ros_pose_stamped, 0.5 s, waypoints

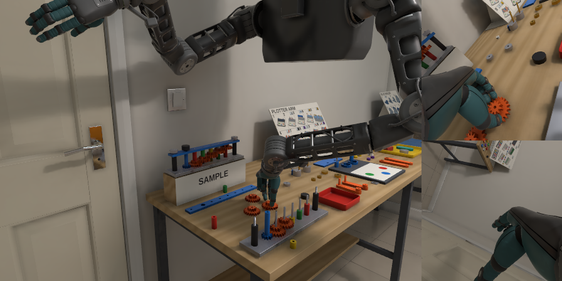R 744 -135 534, 53 -72 -44, 75 64 -15, 96, tips 15 -12 123, 21 106 124, 4 106 125, -13 107 122. L 193 4 28, 0 0 -100, 58 81 0, 32, tips 15 -23 124, 24 -71 126, 6 -71 125, -10 -40 66. Base. Camera 923 579 451, -62 -75 -23, -77 64 -2
right_pose: {position: {x: 0.7444, y: -0.1353, z: 0.5342}, orientation: {x: 0.319, y: 0.787, z: -0.277, w: 0.449}}
right_gripper: {position: 0.0960}
right_thumb: {thumb_x: 0.0150, thumb_y: -0.0120, thumb_z: 0.1231}
right_index: {index_x: 0.0211, index_y: 0.1056, index_z: 0.1242}
right_middle: {middle_x: 0.0039, middle_y: 0.1063, middle_z: 0.1253}
right_ring: {ring_x: -0.0125, ring_y: 0.1067, ring_z: 0.1216}
left_pose: {position: {x: 0.1934, y: 0.0041, z: 0.0276}, orientation: {x: -0.305, y: -0.952, z: 0.002, w: 0.000}}
left_gripper: {position: 0.0325}
left_thumb: {thumb_x: 0.0151, thumb_y: -0.0232, thumb_z: 0.1244}
left_index: {index_x: 0.0239, index_y: -0.0707, index_z: 0.1256}
left_middle: {middle_x: 0.0061, middle_y: -0.0707, middle_z: 0.1253}
left_ring: {ring_x: -0.0102, ring_y: -0.0403, ring_z: 0.0660}
base: {forward: 0.0000, left: 0.0000, turn_left: 0.000}

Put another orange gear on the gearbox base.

right_pose: {position: {x: 0.7445, y: -0.1350, z: 0.5341}, orientation: {x: 0.319, y: 0.787, z: -0.277, w: 0.449}}
left_pose: {position: {x: 0.1933, y: 0.0040, z: 0.0242}, orientation: {x: -0.304, y: -0.953, z: 0.002, w: 0.000}}
left_gripper: {position: 0.0205}
left_thumb: {thumb_x: 0.0152, thumb_y: -0.0282, thumb_z: 0.1244}
left_index: {index_x: 0.0239, index_y: -0.0647, index_z: 0.1256}
left_middle: {middle_x: 0.0061, middle_y: -0.0606, middle_z: 0.1253}
left_ring: {ring_x: -0.0102, ring_y: -0.0402, ring_z: 0.0661}
